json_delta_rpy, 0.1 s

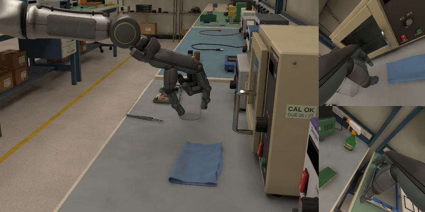R 689 -495 1092, 0 0 -100, 100 0 0, 114, tips 18 -13 147, 25 124 148, 5 125 149, -15 125 145, -33 123 122. L 639 730 955, 24 6 -97, -93 -27 -24, 23, tips 18 -27 148, 18 -84 149, 8 -52 88, -12 -48 79, -25 -46 71. Camera 703 -190 1253, -15 94 -31, 99 16 1

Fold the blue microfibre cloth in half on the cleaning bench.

{"right": {"position": {"x": -0.5, "y": -0.1, "z": 0.3}}, "left": {"position": {"x": -13.2, "y": 2.2, "z": 9.0}, "rotation": {"roll": 0.0, "pitch": 0.2, "yaw": -2.0}, "grip": 0.32, "thumb": {"thumb_x": -0.1, "thumb_y": 3.6, "thumb_z": 0.0}, "index": {"index_x": -0.5, "index_y": -3.7, "index_z": 0.0}}}
